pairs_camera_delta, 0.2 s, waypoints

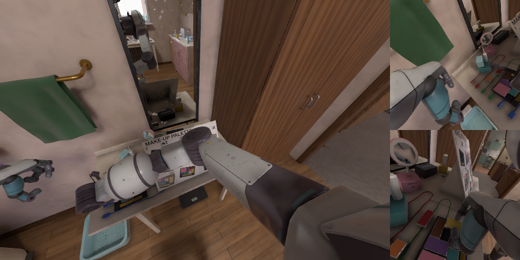R -305 309 704, -9 52 85, 91 -29 28, 12, tips 24 35 134, 26 78 135, 9 56 79. L -574 206 496, 1 71 70, 13 69 -71, 25, tips 24 -27 134, 25 -89 136, 9 -55 92. Base. Camera 759, 0 -71 -70

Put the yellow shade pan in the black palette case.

R: position x=+3 y=+2 z=+11 rotation rx=+0.7 ry=-1.6 rz=-0.5 grip=-12 thumb thumb_x=+1 thumb_y=+10 thumb_z=-4 index index_x=+2 index_y=-10 index_z=-4 middle middle_x=+0 middle_y=-1 middle_z=+1 | L: position x=+1 y=+0 z=+0 thumb thumb_x=+0 thumb_y=+0 thumb_z=+0 index index_x=+0 index_y=+0 index_z=+0 middle middle_x=+0 middle_y=+0 middle_z=+0 | base forward=+0 left=+0 turn_left=+0.0
